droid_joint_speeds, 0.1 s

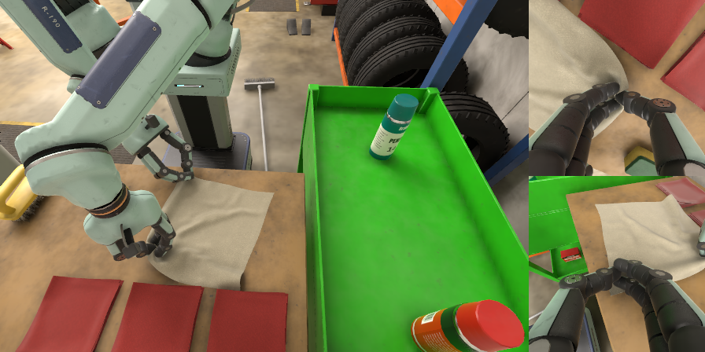R joints -38 55 -9 124 141 35 -103, 489 191 828, 30 64 -70, 90 -43 0, 0, tips 0 -4 173, 15 4 176, -15 3 175. L joints 13 58 31 80 147 -74 7, 689 175 835, 0 0 -100, 62 -79 0, 0, tips 0 9 176, 15 -4 178, -15 -5 179. Torso joints 491. Camera 872 433 1345, -60 -6 -80, -8 100 -2

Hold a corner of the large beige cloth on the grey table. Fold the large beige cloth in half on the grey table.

[0.00, 0.00, 0.00, 0.00, 0.00, 0.00, 0.00, 1.00, 0.000, 0.000, 0.000, 0.000, 0.000, 0.000, 0.000, 0.000, 0.000, 0.00, 0.00, 0.00, 0.00, 0.00, 0.00, 0.00, 1.00, 0.000, 0.000, 0.000, 0.000, 0.000, 0.000, 0.000, 0.000, 0.000, 0.000]
